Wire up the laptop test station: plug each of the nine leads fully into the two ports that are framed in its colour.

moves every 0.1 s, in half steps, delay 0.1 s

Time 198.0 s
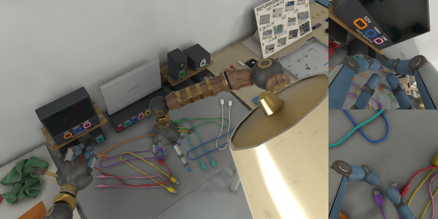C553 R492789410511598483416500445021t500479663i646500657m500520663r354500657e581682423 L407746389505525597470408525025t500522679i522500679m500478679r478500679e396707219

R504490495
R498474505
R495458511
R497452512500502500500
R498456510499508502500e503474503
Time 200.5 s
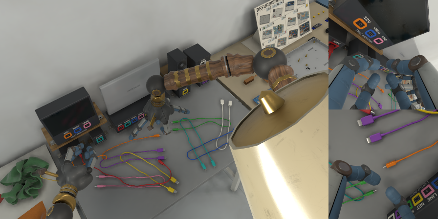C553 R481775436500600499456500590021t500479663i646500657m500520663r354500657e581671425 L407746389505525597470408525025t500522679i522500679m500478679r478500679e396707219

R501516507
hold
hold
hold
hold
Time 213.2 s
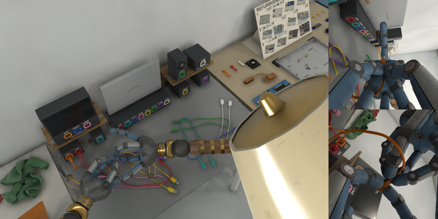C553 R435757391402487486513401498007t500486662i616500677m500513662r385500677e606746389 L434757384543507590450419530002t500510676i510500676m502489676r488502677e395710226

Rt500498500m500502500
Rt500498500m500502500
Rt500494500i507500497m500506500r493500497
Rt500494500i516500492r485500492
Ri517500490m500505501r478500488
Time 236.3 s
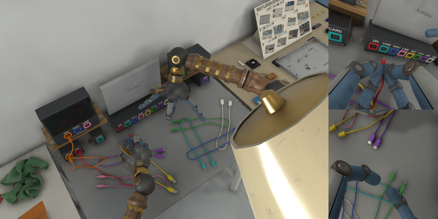C553 R495763443490593466515536592021t500480663i646500657m500520663r354500658e595702419 L448776418468538587526416547001t500509676i510500677m502489678r488501678e438759261

R516518527534464493500 L488524527480486539500
R517520525535464496500e508482506 L487528534483490532500e514492572
R517526525531466499500e516488503 L484530536488494521500
R519532526526472501500e518500499 L482526531495496511500
R514538522519480502500e511518494 L485518524
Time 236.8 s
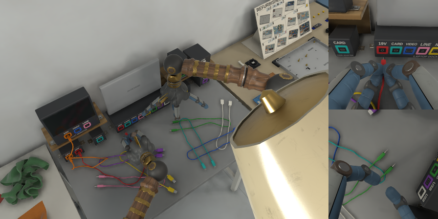C553 R500769451500600492486508599021t500480663i646500657m500520663r354500658e597698420 L444783426449539577543434562001t500509676i510500677m502488678r488502678e440757275

R508540512e500532489 L491508516
R504530506 L491500509
L497498503
R501500498
hold
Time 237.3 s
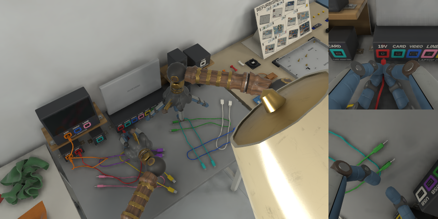C553 R502778456500600500477500597021t500480663i646500657m500520663r354500658e600703419 L441786431448538576544435562001t500509676i510500677m502488678r488502678e440756279

hold
Lt500503502i502500502m498498501r498498501
Lt500501500i497500498m498505497r505498497
Lt500493496i487500492m498515491r515498491
Lt500485490i477500484m499526483r526499483
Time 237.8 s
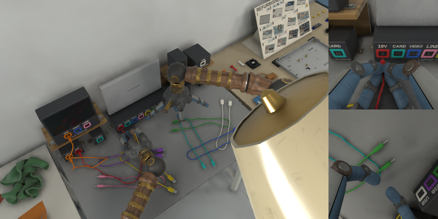C553 R502778456500600500477500597021t500480663i646500657m500520663r354500657e600703419 L441786431448538577544435562006t500512678i511500678m501486679r486501679e440756279

R497496497 L497498497t500485491i477500484
hold
Li478500485
hold
hold
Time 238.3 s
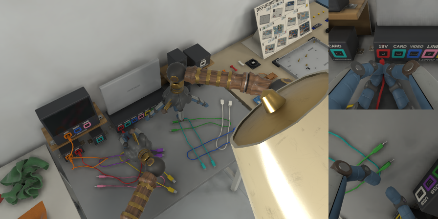C553 R502778455500600500477500597021t500480663i646500657m500520663r354500657e600703419 L441786431448538577544435562002t500510676i510500677m502488678r488502677e440756279

L498498499500504500500
L495498502500508500500
L492496503500510500500
L492496503500510500500
L494496504
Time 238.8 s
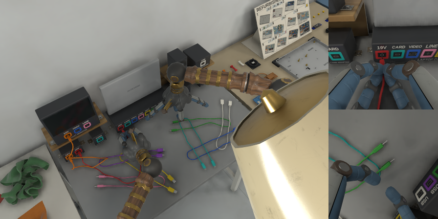C553 R502778455500600500477500597021t500480663i646500657m500520663r354500657e600703419 L440786432453538579547435560002t500510676i510500677m502488678r488502677e437755278

L496496505500502500500
L496498505
L497500503
L497500501
hold
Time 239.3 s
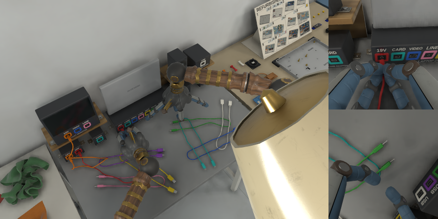C553 R502778455500600500477500597021t500480663i646500657m500520663r354500657e600703419 L439786433454538580548435559002t500510676i510500677m502488678r488502677e435753279

L498500499
L497500501
hold
L497498501
L497498503
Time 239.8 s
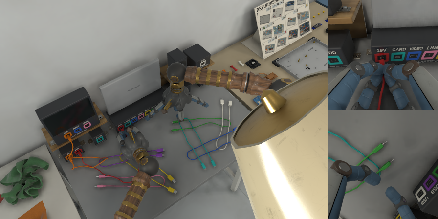C553 R502778455500600500477500597021t500480663i646500657m500520663r354500657e600703419 L439786434454539580548435559002t500510676i510500677m502488678r488502677e435753279

L494496504
hold
hold
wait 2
L494498504
L492498507
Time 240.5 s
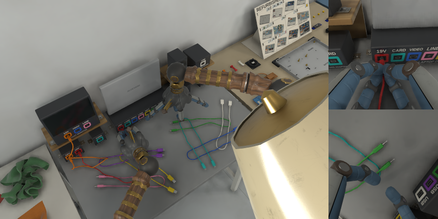C553 R502778455500600500477500597021t500480663i646500657m500520663r354500657e600703419 L438786434454539580548435559002t500509676i510500677m501488678r488502677e435753279

L489498510
L488498512
L485498513
L483500514
L482500516
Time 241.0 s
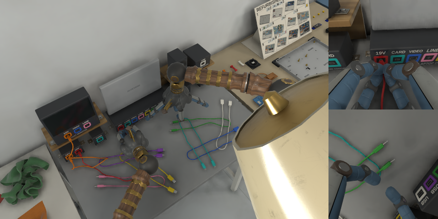C553 R502778455500600500477500597021t500480663i646500657m500520663r354500658e599703419 L438785435454539580548435559001t500509676i510500676m501488677r488502677e435752281

L481500518
L482500516
hold
L489500504
L495498498
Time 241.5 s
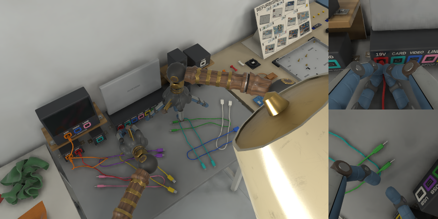C553 R502778455500600500477500597021t500480663i646500657m500520663r354500658e599703419 L438786436454539580548435559002t500509676i510499676m501488678r488502678e434752282

L495498496
L498500495
hold
hold
hold
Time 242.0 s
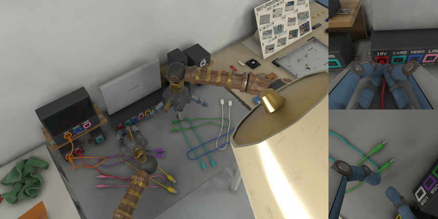C553 R502778456500600500477500597021t500480663i646500657m500520663r354500657e600703419 L437786435454538580548435559002t500510676i510500676m501488678r488502678e435752281

hold
R498516495500508500500 L497498501493500497500t500489493i481500487m499521486r521498486
R499536493500514500500 L497496503486500492500t500500498i495500495m499508494r508498494e472468529
R509550495501510498500 L496496505483500488500t500512502i510500501m499492500r492498500e456450539
R517556501 L496496505482500487500t500516503i516501503m498486502r487498502e449438545
R514552502 L497494503480500487500t500513503m498485502r485498502e450434548
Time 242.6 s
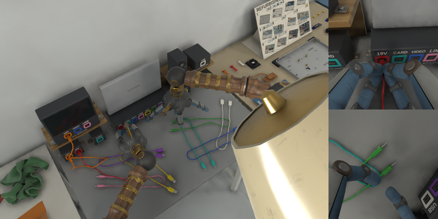C553 R503787455501600500484500599021t500480663i646500657m500520663r354500657e600708417 L437786436457549576544438565011t500516677i513499676m501485677r485501677e426743287

R508540497 L499492502482500487500m499490502r490499502e458436545
R503524497 L501490498486500492500m500497500r497500500e469446534
R502514496 L502490496492500494500e479462523
R500506496 L503486493m500501500
R497502497 L506480487
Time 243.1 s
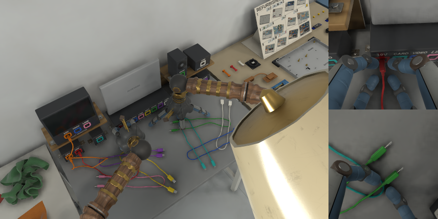C553 R504795455501600500484500599021t500480662i646500657m500520663r354500657e600711415 L437785436461560569539443572032t500525679i525500679m500474679r473500679e419732294

R486502496t500499502 L509472480
R476502494 L511466474502500496500
R471502491 L510458467508500488500
R471502491t500500502m500497500 L511450461516500479500t500497500i497500500m500503500r503500500
R481502494t500503502m500495500 L509448460524500471500t500498499i497500499m500503499r503500499
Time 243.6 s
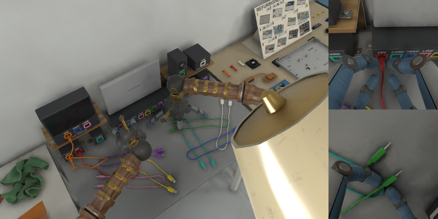C553 R501795455501600500484500599019t500482661i646500657m500520663r354500657e596711415 L440777431464561571537440571032t500526679i526500679m500474679r474500679e416732289

Rm500495500 L505450460526500466500t500495498i492500497m500507497r507500497
R497502497t500500502m500495500 L501450463527500464500t500499500i499500500m500501500r501500500e505538415
Rt500497502m500495500 L500450465528502462500t500497499i495500498m500504498r504500498e514538416
Rm500494500 L500452467526502461500t500495498i492500496m500507497r507500497e514534421
Rm500494499 L499454469526502461500t500501500i501500500m500499500r499500500
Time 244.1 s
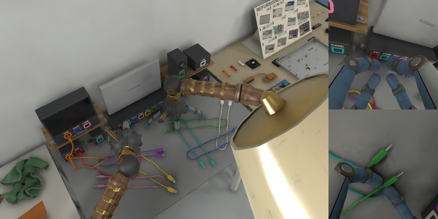C553 R498795454501600500484500599011t500484661i646500657m500515664r354500657e594711415 L442762421482550585513416553023t500522678i521500678m500479678r478500678e416741265

Rt500499501i499500501m500498498 L497456472525504459500t500499500i498500500m500502500r501500500
Rt500502499i497500503m501495496r502500502 L494460473525504459500t500503502i506500503m500495503r496500503
R498496495t500505498i493500506m501492494r507500506 L495466478523504464500
R500488496t500505498i493500506m501490493 L497472481518504469500t500502501
R501480498i492500506r508500506 L496476485512504477500i502500501r499500501e503502473
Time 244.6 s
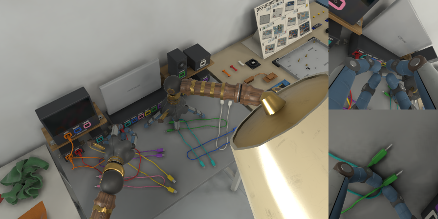C553 R498795454501600500484500599006t500485661i644500660m500510662r356500659e594711415 L442750414500532595481407532022t500521678i520500678m500479678r479500678e420747247

R501474498i492500506m500496498r508500506 L498478486508502486500e499498482
R501468498t500502499i492500506r508500506 L500486491505502494500e497496492
R501460498i492500505r508500505 Le496496500
R501456498t500503499i492500505m500496497r508500505
R501456498i492500505r508500505e500478509
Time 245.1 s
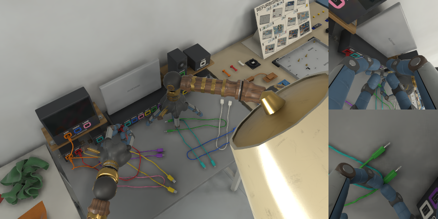C553 R498786454500600500484500599000t500487661i630500670m500506660r370500670e595707417 L441746411505525597470408525024t500522679i522500679m500478679r478500679e420747242

R501464498i492500505r508500505e499480508
R503474499t500503498i493500504m500495497r509500505e496486505
R503486499r506500503
Rt500503498
R501500498i498500501r503500501
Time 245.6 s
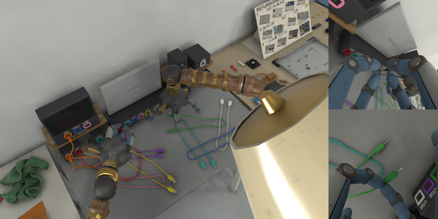C553 R498780454500600500484500599000t500487661i621500675m500506660r381500676e596704418 L441746411505525597470408525024t500522679i522500679m500478679r478500679e420747242

Rt500504498m500495496
Ri498500501r503500501
Rm500494496
hold
R503500499 L503500499
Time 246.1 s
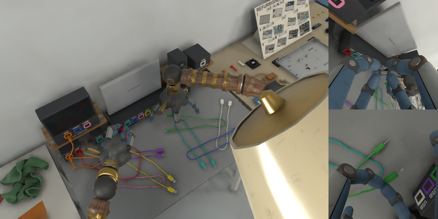C553 R498780454501600500484500599000t500488661i619500676m500506661r385500677e596704418 L441746411505525597470408525024t500522679i522500679m500478679r478500679e420747242

hold
hold
hold
R501518507
R501540518
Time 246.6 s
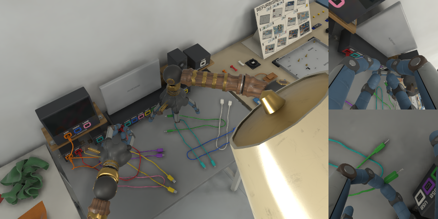C553 R498780455501600500484500599000t500488661i618500676m500506661r385500677e596704418 L441746412505525597470408525024t500522679i522500679m500478679r478500679e421747242

R499548522
R498544519
R500534509e485510495
R502524501t500504497r499500500e493506497
R503514499t500501498i507500496m500498497r492500496
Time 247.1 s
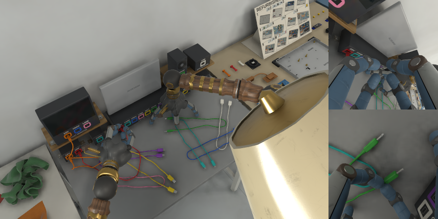C553 R498792459501600500484500599000t500488661i619499676m500506661r385500677e592708416 L441746412505525597470408525024t500522679i522500679m500478679r478500679e421748242

R501510498t500496500i510501494m500507500r480500488
R501510498t500492502i517501489m500513502r480500488
Ri515501490m500514503r478500485
Ri511500492m500509502r485500489
Ri513500489
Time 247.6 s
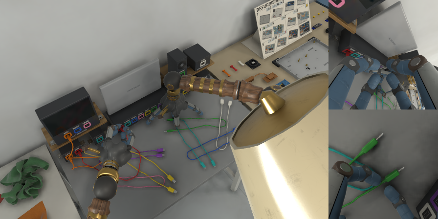C553 R498795459500600500484500599019t500480663i637500664m500519663r357500660e592709416 L441746412505525597470408525024t500522679i522500679m500478679r478500679e421748242

R501488498i509500493r497500497
R501480498
R503470497500504500500
R508460497500508500500
R508456497499510502500
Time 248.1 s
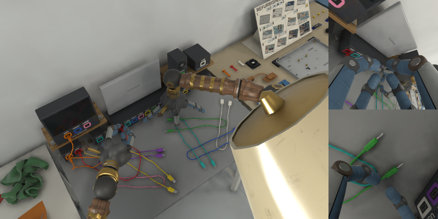C553 R499788459501600500487500599021t500480663i647500657m500520663r354500657e594707417 L441746412505525597470408525024t500522679i522500679m500478679r478500679e421748242

R506456496499510502500e506482507
R508458497500508500500e505478509
R507460499500508500500
R503474499
R501490498
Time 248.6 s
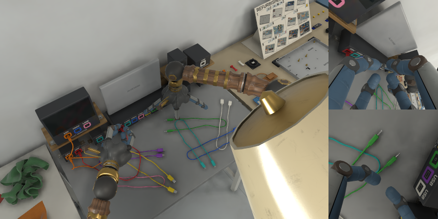C553 R500778459499600500494500600021t500480663i646500657m500520663r354500657e597704418 L441746412505525597470408525024t500522679i522500679m500478679r478500679e421748242

hold
hold
R474518495500488500500t500499500m500501500
R449536492500476500500
R455540493501482498500
R477534496
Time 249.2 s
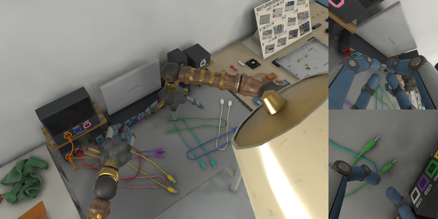C553 R494782458500600499485501599022t500479663i646500657m500521663r354500657e591704418 L441746412505525597470408525024t500522679i522500679m500478679r478500679e421748242

R495530498
R503528499
R503530499e491508496
R501532498
R501524498
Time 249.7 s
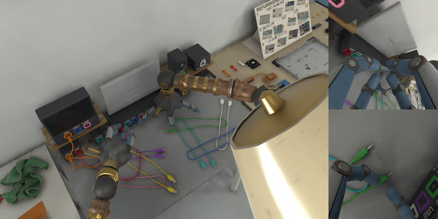C553 R491792458500600500483500599023t500479663i646500657m500521663r354500657e586708417 L441746412505525597470408525024t500522679i522500679m500478679r478500679e421748242

R501514498
R503506499
hold
hold
Rt500503500m500498500
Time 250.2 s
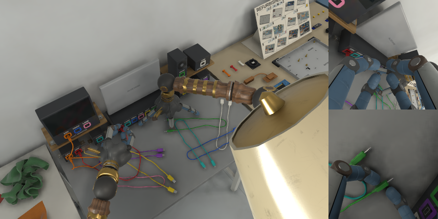C553 R491796458500600500483500599022t500479663i646500657m500521663r354500657e586709416 L441746411505525597470408525024t500522679i522500679m500478679r478500679e421748242

R501500498t500505500m500495500
hold
Rt500505500m500496500
Rt500504500m500496500
Rt500504501m500496501
